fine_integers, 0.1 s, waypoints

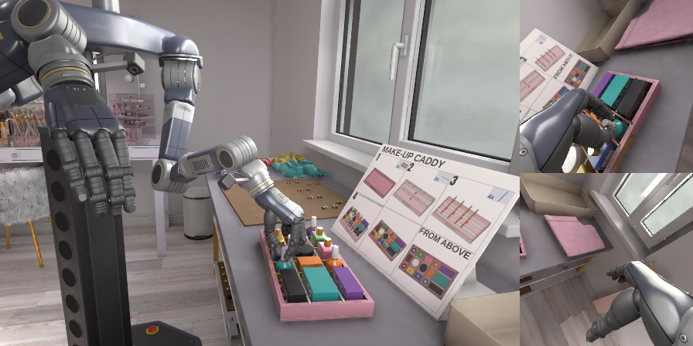R 401 -332 1013, 0 0 -100, 94 -34 0, 96, tips 15 -12 123, 21 106 124, 4 106 125, -13 107 122, -28 104 102. L 520 0 811, 5 0 -100, -100 -6 -5, 6, tips 14 -35 124, 24 -56 126, 6 -57 125, -10 -43 56, -22 -41 51. Base. Camera 762 -610 1143, -43 87 -24, 89 45 2
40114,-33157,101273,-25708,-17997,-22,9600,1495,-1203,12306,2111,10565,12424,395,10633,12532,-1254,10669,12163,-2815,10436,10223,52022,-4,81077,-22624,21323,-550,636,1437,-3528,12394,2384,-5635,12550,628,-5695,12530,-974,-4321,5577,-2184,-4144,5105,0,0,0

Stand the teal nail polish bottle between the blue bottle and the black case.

40114,-33115,101295,-25597,-18165,-11,9600,1492,-1200,12307,2112,10562,12425,393,10631,12533,-1256,10666,12164,-2816,10434,10224,52033,-12,80982,-22621,21324,-369,1160,1440,-3189,12401,2391,-5937,12556,629,-6007,12543,-984,-4344,5559,-2113,-4058,5202,-21,2,0
